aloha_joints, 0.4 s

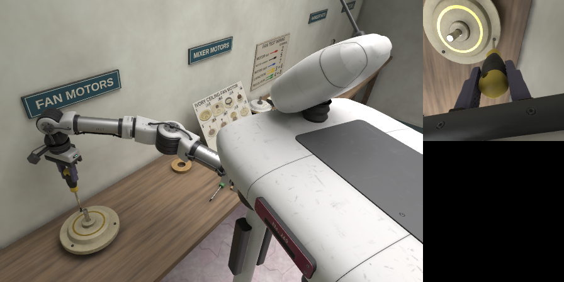R joints -30 101 -90 43 -82 99 -60, 664 533 232, -1 -1 -100, 73 69 -1, 33. Torso joints 648. Base. Camera -200 433 919, 73 -38 -57, -43 -90 5
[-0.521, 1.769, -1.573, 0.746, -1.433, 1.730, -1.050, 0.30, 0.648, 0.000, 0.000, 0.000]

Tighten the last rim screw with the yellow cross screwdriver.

[-0.514, 1.763, -1.557, 0.766, -1.456, 1.731, -1.900, 0.21, 0.648, 0.000, 0.000, 0.000]
